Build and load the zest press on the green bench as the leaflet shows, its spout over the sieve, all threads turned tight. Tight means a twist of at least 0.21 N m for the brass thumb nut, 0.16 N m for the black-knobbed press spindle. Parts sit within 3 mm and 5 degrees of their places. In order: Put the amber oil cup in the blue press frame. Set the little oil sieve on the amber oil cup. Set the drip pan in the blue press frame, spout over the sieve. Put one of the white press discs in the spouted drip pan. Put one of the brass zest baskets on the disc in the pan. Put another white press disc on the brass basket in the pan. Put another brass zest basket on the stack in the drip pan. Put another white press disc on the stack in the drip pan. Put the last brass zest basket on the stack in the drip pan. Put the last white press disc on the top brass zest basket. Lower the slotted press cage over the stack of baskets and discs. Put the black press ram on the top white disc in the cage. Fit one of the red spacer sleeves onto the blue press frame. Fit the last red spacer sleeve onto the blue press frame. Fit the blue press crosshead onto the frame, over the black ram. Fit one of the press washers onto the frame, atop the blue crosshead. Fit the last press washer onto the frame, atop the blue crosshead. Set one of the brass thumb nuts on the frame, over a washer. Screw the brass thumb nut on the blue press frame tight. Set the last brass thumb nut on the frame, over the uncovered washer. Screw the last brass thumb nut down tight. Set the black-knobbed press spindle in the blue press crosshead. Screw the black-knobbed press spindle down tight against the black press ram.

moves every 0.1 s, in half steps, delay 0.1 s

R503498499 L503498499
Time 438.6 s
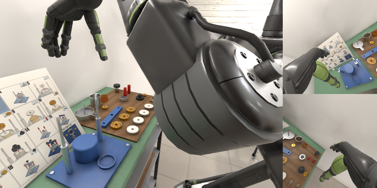C524 R494512466500600500405500530096t515488623i521606624m504606625r487607622l472604602e578497493 L462518337499600500595501470096t515512623i521394624m504394625r487393622l472396602e515518280

R503492499 L503492499
R503478499e498482499 L503478499e499482502
R503462499e498464499 L503462502e499464502
R502456501e500458500 L503456502e500458500
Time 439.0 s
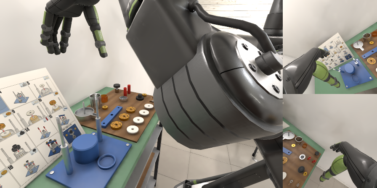C524 R494508466500600500405500530096t515488623i521606624m504606625r487607622l472604602e578492492 L462513337499600500595501470096t515512623i521394624m504394625r487393622l472396602e515514280

R503466502e499464502 L503464499e500464500
R504478500e499478502 L503476499e500478500
R503490499
hold
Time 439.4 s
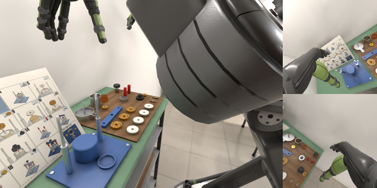C524 R494503466500600500405501530096t515488623i521606624m504606625r487607622l472604602e578487493 L462509338499600500595501470096t515512623i521394624m504394625r487393622l472396602e515509280

L503498499
hold
hold
B500497499
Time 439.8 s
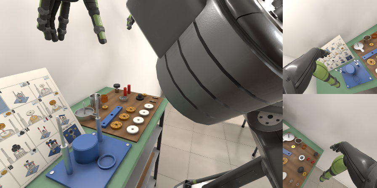C524 R494503466500600500405501530096t515488623i521606624m504606625r487607622l472604602e578487493 L462509337499600500595501470096t515512623i521394624m504394625r487393622l472396602e515509280

B502488497
B504475495
B505462493
B506453491
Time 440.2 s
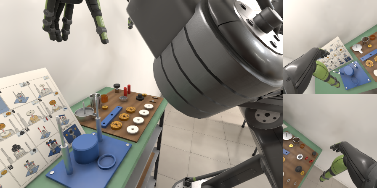C524 R496502472501600501405500531096t515488623i521606624m504606625r487607622l472604602e580487498 L462509344500600501595501469096t515512623i521394624m504394625r487393622l472396602e515509286

B507447489
B508444488
B507446489
B506451490
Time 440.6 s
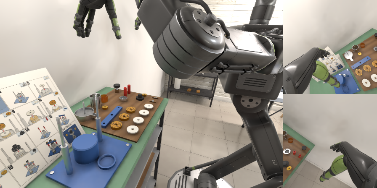C524 R505503505500600499406501535096t515488623i521606624m504606625r487607622l472604602e590487527 L467509378499600500594500465096t515512623i521394624m504394625r487393622l472396602e517509317

B505459492
L502498492 B505469493
B503482496
hold
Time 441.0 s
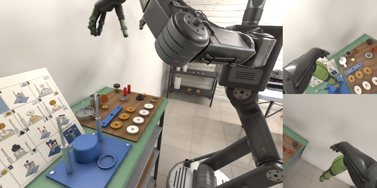C524 R510503521500600499407500537096t515488623i521606624m504606625r487607622l472604602e595487539 L470508395499600500593501463096t515512623i521394624m504394625r487393622l472396602e519509331

hold
hold
hold
hold
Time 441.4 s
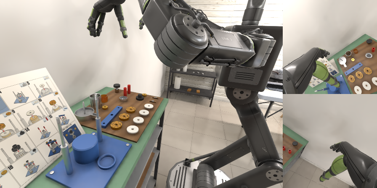C524 R509503519500600500407500536096t515488623i521606624m504606625r487607622l472604602e596487541 L469509393500600500593501464096t515512623i521394624m504394625r487393622l472396602e519509333

hold
hold
hold
hold
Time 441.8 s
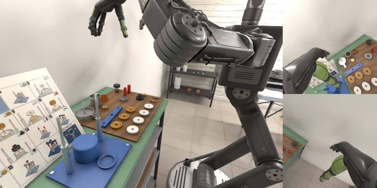C524 R510503521500600500407501537096t515488623i521606624m504606625r487607622l472604602e596487541 L469509395499600500593500463096t515512623i521394624m504394625r487393622l472396602e518509333

hold
R503498499
Li501500500r500505501
Lm501500500r500528499l501515506
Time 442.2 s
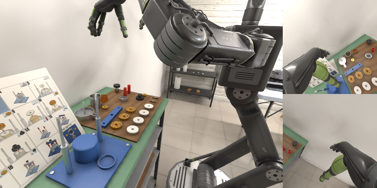C524 R510503520500600500407500536096t515488623i521606624m504606625r487607622l472604602e596487541 L469509394499600500593501464096t515512623i521394624m504394625r487394622l472396602e519509333

Li502500500m502500500r501560478l505546502
Lr502558452l507563477
Lr504533448l506546454
Lr502507467l503517460
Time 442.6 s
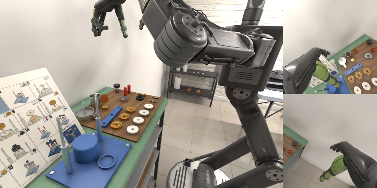C524 R510503520500600500407501537096t515488623i521606624m504606625r487607622l472604602e596487541 L469509394499600500593501464096t515512623i523395624m506394625r490460578l478461582e519509333

Ll501500478
Lr500500498
L500506507500502500500t500491501i500512501m500509500r500500499
L493524519500508500500t500488501i500515501m500512500
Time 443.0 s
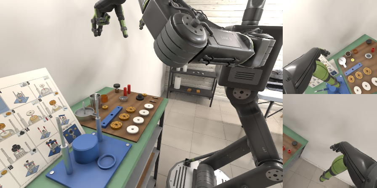C524 R510503520500600500407500537096t515488623i521606624m504606625r487607622l472604602e596487541 L469509395499600500593501463096t515510624i523398625m506396625r490460567l479461560e518510333

L485548533500514500500t500487501i501513500m500512500
L476570549500520500500t500489500i501504500m500511500
L473582558500524500500t500494500i500504500m500505500
L472584563500524500500t500496500m500504500
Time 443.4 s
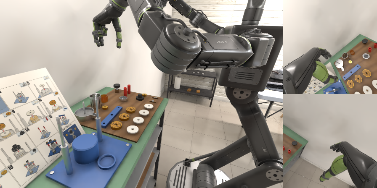C524 R510503520500600500407500537096t515488623i521606624m504606625r487607622l472604602e596487541 L465521403500600500588500452071t515496624i524410625m506410625r490460566l479461560e517514335

L473584561502524501500t500496500i500504500l500500499
L473584561502526501500t500499500i500501500
L473584558502526501500
L473584558502524501500i500499500e487530541
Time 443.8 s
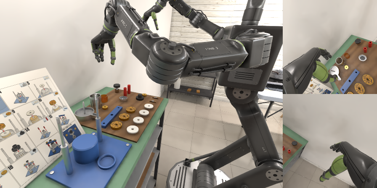C524 R510503520500600500407501537096t515488623i521606624m504606625r487607622l472604602e596487541 L458540416500600500577500436065t515493624i524414625m506412625r490460566l479461559e514523342

L472586560501524503500
L472584560501524503500
L472586560500524500500
L472582560500524500500
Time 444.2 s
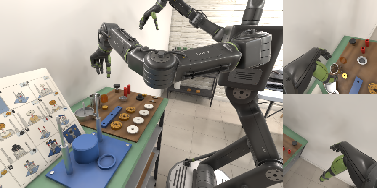C524 R510503520500600500407500537096t515488623i521606624m504606625r487607622l472604602e596487541 L450561431500600500562499422066t515494624i524413625m506412625r490460566l479461559e511532355

L473580558502524501500
L478576550502522501500
L485564537501516503500
L492546521501508503500
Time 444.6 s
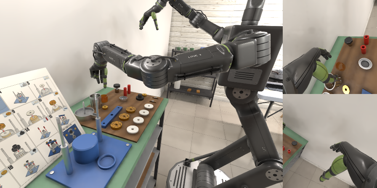C524 R510503520500600500407501537096t515488623i521606624m504606625r487607622l472604602e596487541 L445577441501600500550499413066t515494624i524413625m506412625r490460566l479461559e510536367

L497526505
L501510498
hold
hold
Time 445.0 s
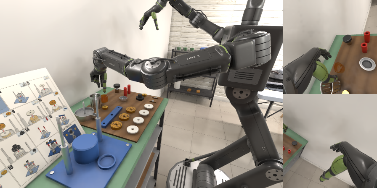C524 R510503520500600500407500537096t515488623i521606624m504606625r487607622l472604602e596487541 L444582443500600500548500412066t515494624i524413625m506412625r490460566l479461559e511539372

hold
hold
hold
L504494498
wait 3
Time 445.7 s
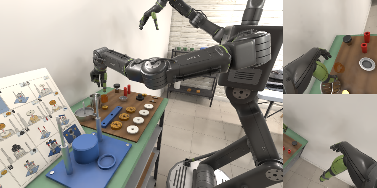C524 R510503520500600500407501537096t515488623i521606624m504606625r487607622l472604602e596487541 L444582443500600500548500412066t515494624i524413625m506412625r490460566l479461559e511539371

L505516503500502500500t500495500i500505500m500505500
L507536504
L506550501t500495500i500505500m500505500
L503550499t500496500i500505500m500505500
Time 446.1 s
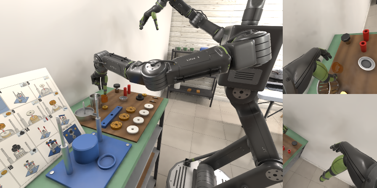C524 R510503520500600500407500537096t515488623i521606624m504606625r487607622l472604602e596487541 L445587444500600500548500412058t515490624i524417625m506416625r490460566l479461559e511541372

L503540499t500496500i500505500m500505500
L503524499t500496500i500505500m501505500
L504512498t500496500i500505500m501505500
Lt500496500i500505500m500505500
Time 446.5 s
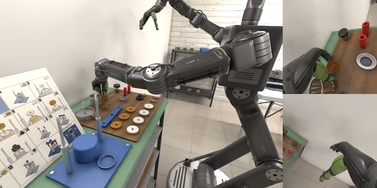C524 R510503520500600500407501537096t515488623i521606624m504606625r487607622l472604602e596487541 L445596444500600500548500412046t515484624i524424625m507423625r490460566l479461559e513545374

Lt500496500i500505500m500505500
L503496499t500496500i500505500m500505500
Lt500501500i500501500m500505500
Lt500499500i500501500m500501500
Lt500493499i500503499m500502499r500500499
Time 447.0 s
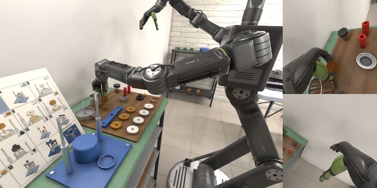C524 R510503520500600500407501537096t515488623i521606624m504606625r487607622l472604602e596487541 L445595444500600500548500412040t515484625i524428626m506429626r490460566l479461559e513545374

Lt501486498i499506499m500504498r500500497l500500498
Lt501486498i499507499m500505498l501500497
Lt501486498i499508499m500506499r500500497
Lm500506498r500500497l501499497
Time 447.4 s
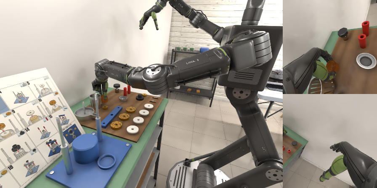C524 R510503520500600500407501537096t515488623i521606624m504606625r487607622l472604602e596487541 L445595444500600500548500412037t515481624i524428626m507429625r490460563l479461557e513545374

Lr500500497
L501492498t501486497i499508498m499507498r500500497l500500498
L501472498r500500497l500500498
L503444499t501485497l500500498e491472492
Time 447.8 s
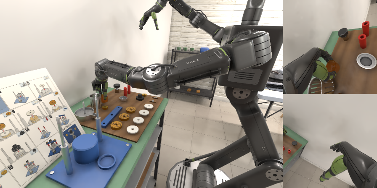C524 R510503520500600500407501537096t515488623i521606624m504606625r487607622l472604602e596487541 L445595444500600500548500412037t515481624i524429626m506429625r490460560l479460554e513545374

L505416496500498500500m500506498r500499498l500499498
L506396490500496500500
L513392475500490500500
L520400458501482498500r499499499l500499499
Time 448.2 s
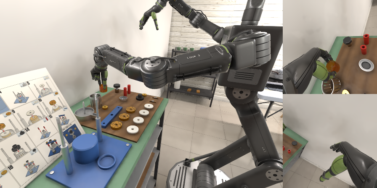C524 R510503520500600500407501537096t515488623i521606624m504606625r487607622l472604602e596487541 L445576443499600500550500413037t515481624i524429625m506429625r491459558l479459552e511538370

L528418440501472498500
L534440427500466500500
L535462421498464499500r500499499
L536476419499462497500
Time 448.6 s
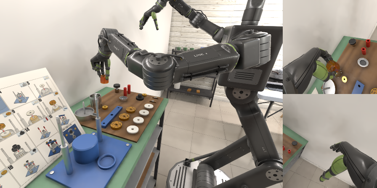C524 R510503520500600500407501536096t515488623i521606624m504606625r487607622l472604602e596487541 L453560427499600500570501428037t515481624i524429625m506429625r490458557l478458551e512532350

L538484420501462498500e526492425
L538486420501462498500e528488428
L538488420499462497500
L537488422499462497500
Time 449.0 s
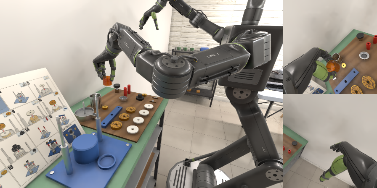C524 R510503520500600500407501537096t515488623i521606624m504606625r487607622l472604602e596487541 L460557410500600501587501451037t515481624i524429625m506429625r490458556l478458551e519530334

L535486421498462499500
L533486420500464500500
L529486420501464498500
L524486419499462497500
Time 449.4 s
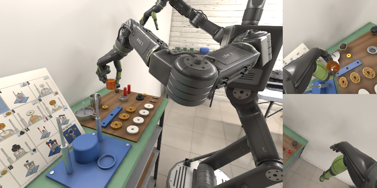C524 R510503520500600500407501537096t515488623i521606624m504606625r487607622l472604602e596487541 L467554393500600502597501478037t515481624i524429625m506429625r490458556l478458551e527528321

L523486418498462499500
L518484418498462499500
L517484417498462499500
L512484417500462500500
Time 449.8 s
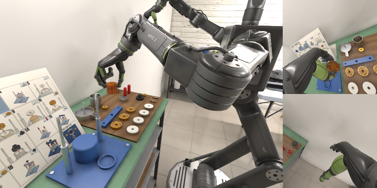C524 R510503520500600500407501537096t515488623i521606624m504606625r487607622l472604602e596487541 L471552374500600501600500507037t515481624i524429625m506429625r490458556l478458551e536524312

L508482416500462500500
L505482417500464500500
L504486414498462499500
L503492416498462499500
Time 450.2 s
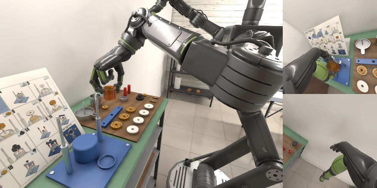C524 R510503520500600500407501537096t515488623i521606624m504606625r487607622l472604602e596487541 L472549356499600502594500535037t515481624i524429625m506429625r490458556l478458551e543520306

L500506417500464500500
L501524419500466500500
L503548437500472500500t500485497i499508498r500499500
L503566455500478500500
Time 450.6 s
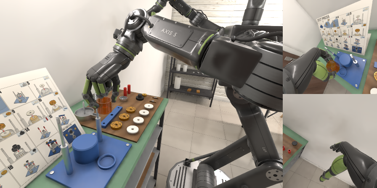C524 R510503520500600500407500537096t515488623i521606624m504606625r487607622l472604602e596487541 L472554339499600502582499557037t515481624i524429625m506429625r490457556l478458551e550518302

L504576474498488499500
L503578488497494501500
L502578497499498502500
L503576502
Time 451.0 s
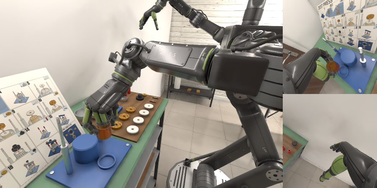C524 R509503520500600500407501537096t515488623i521606624m504606625r487607622l472604602e596487541 L472570335499600501578500562037t515481624i524429625m506429625r490457556l478458551e552518301

L503576502
L503572502
L503554502
L503534502
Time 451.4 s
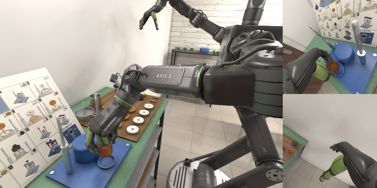C524 R509503520500600500407501537096t515488623i521606624m504606625r487607622l472604602e596487541 L472587335499600502578500562037t515481624i524429625m506429625r490457556l478458551e550521302

L502514501
L503502499
hold
hold
hold
